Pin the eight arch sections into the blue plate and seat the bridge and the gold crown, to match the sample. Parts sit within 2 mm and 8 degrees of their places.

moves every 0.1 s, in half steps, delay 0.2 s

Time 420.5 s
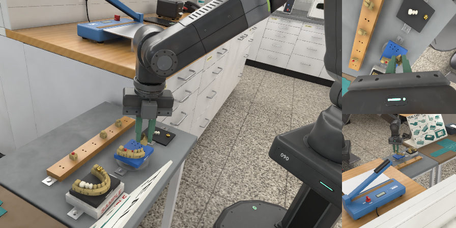C529 R497592374500600500598500518017e565470376

hold
hold
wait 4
R503502497502498501500
R503506497
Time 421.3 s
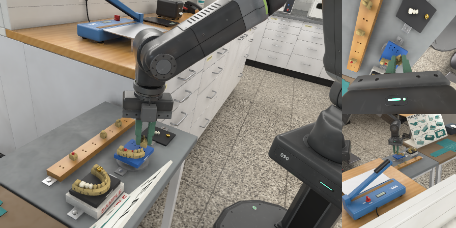C529 R497593374500600500598500517017e564471375

R503508500
R502506501
R501504498
R500504497
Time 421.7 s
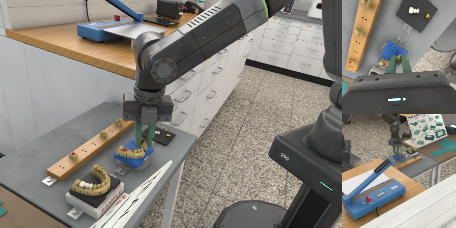C529 R497595374500600500598500518017e564471375

R501504498
R503502500
R503504500
R503508500
